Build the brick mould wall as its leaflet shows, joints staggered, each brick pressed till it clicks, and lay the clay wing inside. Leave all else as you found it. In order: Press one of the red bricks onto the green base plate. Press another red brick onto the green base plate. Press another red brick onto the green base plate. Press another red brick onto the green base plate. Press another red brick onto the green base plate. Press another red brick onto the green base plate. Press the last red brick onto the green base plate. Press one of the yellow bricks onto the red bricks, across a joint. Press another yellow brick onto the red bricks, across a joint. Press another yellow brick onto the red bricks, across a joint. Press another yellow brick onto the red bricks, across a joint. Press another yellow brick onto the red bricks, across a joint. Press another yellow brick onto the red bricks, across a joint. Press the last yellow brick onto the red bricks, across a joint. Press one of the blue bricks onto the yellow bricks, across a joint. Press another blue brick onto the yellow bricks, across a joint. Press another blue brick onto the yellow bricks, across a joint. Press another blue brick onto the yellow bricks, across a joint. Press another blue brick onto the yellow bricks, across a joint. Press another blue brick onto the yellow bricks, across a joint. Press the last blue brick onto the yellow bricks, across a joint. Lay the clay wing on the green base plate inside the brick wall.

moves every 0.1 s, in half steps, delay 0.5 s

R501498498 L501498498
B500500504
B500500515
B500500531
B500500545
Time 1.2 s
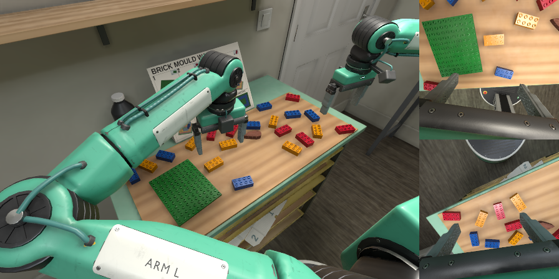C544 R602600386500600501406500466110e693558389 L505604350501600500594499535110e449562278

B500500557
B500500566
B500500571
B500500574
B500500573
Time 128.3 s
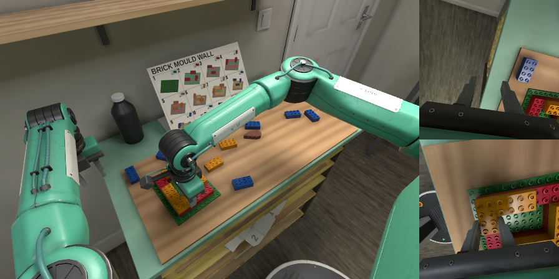C544 R482638330499600500439499579030e559572380 L412626338500600500578500562044e461572260

R504498499
hold
R502496501
R502496499
R502488499
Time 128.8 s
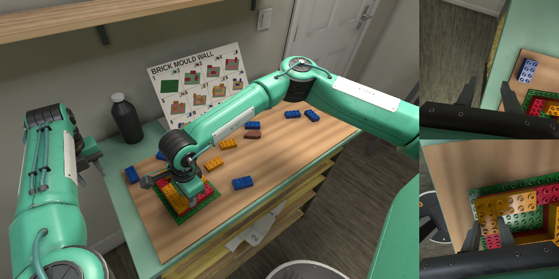C544 R482638330499600500439499579030e560571381 L411626338500600500578500562044e460572259

R502478501
R506460507
R510448514500502500500
R518448536500504500500
R529462558
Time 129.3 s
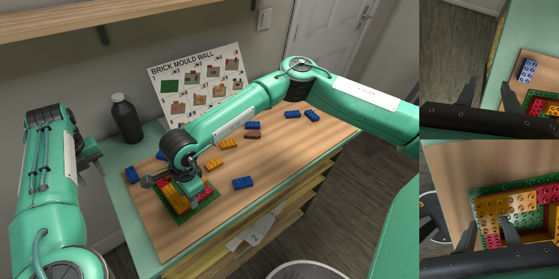C544 R482637330499600500439500579044e560571381 L411626338500600500578500562044e460572259

R538482577500504500500
R540498584
R541518586500502500500
R540534584499504498500
R538544579e544522540
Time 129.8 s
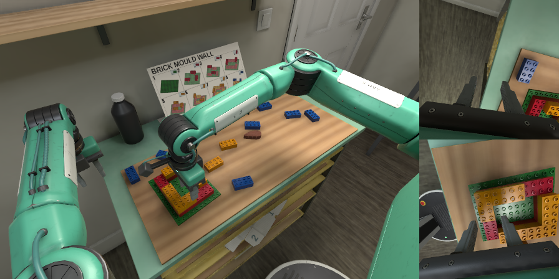C544 R485627335499600500440500580044e565566386 L411626338500600500578499562044e460572259

R534544569502504499500
R525532545
R515518523
R507506509
R502500501
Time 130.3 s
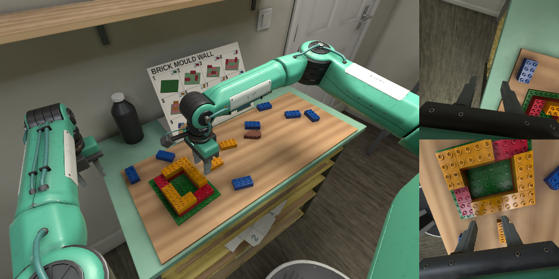C544 R493629355499600499442500582044e577568397 L411626338500600500578500563044e460572259

hold
hold
hold
hold
R501498498
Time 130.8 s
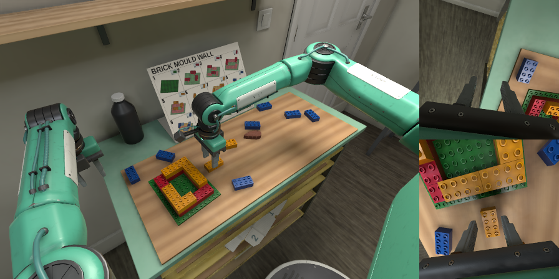C544 R498637366500600500444500583044e583571402 L411626338500600500578500562044e460572259

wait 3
R502510501
R502524501
R502532501
R502530499
R502520499
R502510499500500500476
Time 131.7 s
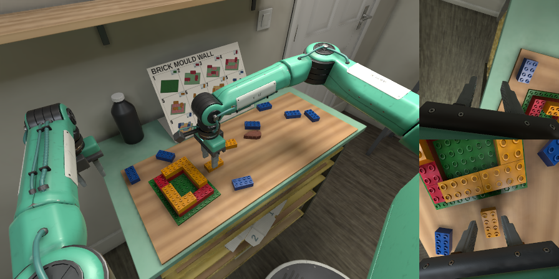C544 R498637366500600500444500583044e583571402 L411626338500600500578500562044e460572259

hold
R502500499
hold
hold
R502490499
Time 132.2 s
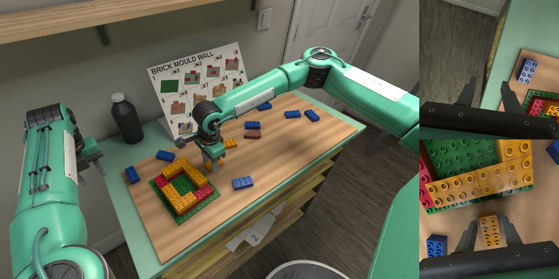C544 R498644366500600500444500583044e582575402 L411626338500600500578500562044e460572259

R502478499
R500456494500498500500
R500440485
R492434465500498500500
R484440442500496500500
R479460425500496500500
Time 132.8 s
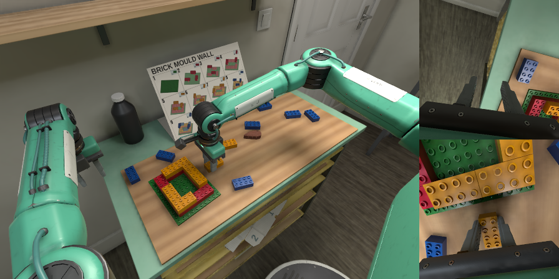C544 R498644366500600500444500583030e582575402 L411626338500600500578500562044e460572259

R477480417500496500500
R477494417500496500500
R478500421e453498457
R484508436498496501500e461500463
R489514453e472508475
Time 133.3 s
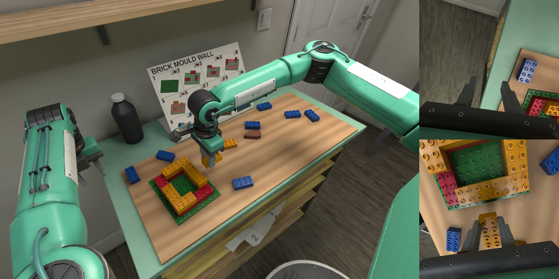C544 R496630359500600500442500581030e579568399 L412626338500600500578500562044e460572259

R495514476501498502500
R499508490
R504504499
hold
hold
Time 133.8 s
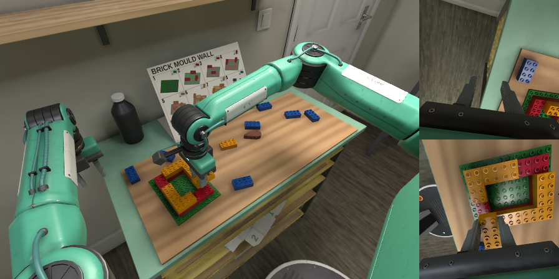C544 R490629339501600500439500579030e568566388 L411626338500600500578500562044e460572259

hold
R504502499
R506508498
R506516500500498500500
R504518501
